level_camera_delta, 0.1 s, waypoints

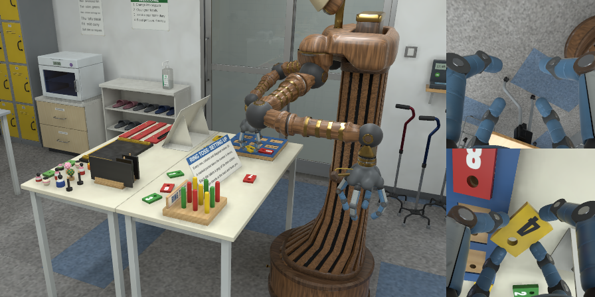R 165 916 2361, 0 100 -1, -82 -1 -57, 51, tips 0 -36 179, 49 0 178, 0 35 178, -47 0 178. L 493 760 1343, 0 100 0, -80 0 60, 80, tips 0 49 179, 49 0 179, 0 -50 179, -50 0 179. Base. Camera 1755, 0 37 93, 100 -1 0

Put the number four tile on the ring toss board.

R488500529501488500486t500507497i490500497m500490496r512500497 L500500499500500500499t500500501i500500499m500501499r501500499 B500500500
